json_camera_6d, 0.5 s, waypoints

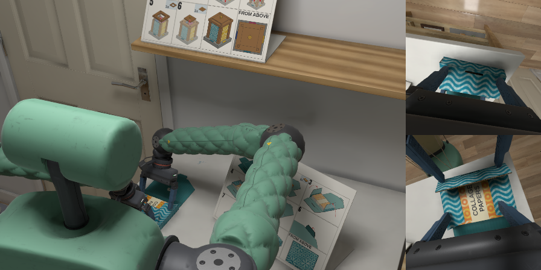R -159 219 1825, -17 96 24, -85 -26 45, 110. L -215 254 1760, 19 63 76, -86 -26 44, 110. Base. Camera 2065, -5 -81 -58
{"right": {"position": [-0.159, 0.219, 1.825], "rotation": [-0.495, 0.125, -0.860, -0.852, -0.264, 0.452], "gripper": 0.110}, "left": {"position": [-0.215, 0.254, 1.760], "rotation": [-0.473, 0.734, -0.487, -0.859, -0.263, 0.439], "gripper": 0.110}, "base": [0.000, 0.000, 0.000]}

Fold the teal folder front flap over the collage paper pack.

{"right": {"position": [-0.160, 0.227, 1.826], "rotation": [-0.491, 0.125, -0.862, -0.853, -0.268, 0.447], "gripper": 0.110}, "left": {"position": [-0.212, 0.265, 1.771], "rotation": [-0.489, 0.677, -0.549, -0.858, -0.261, 0.443], "gripper": 0.110}, "base": [0.000, 0.000, 0.000]}
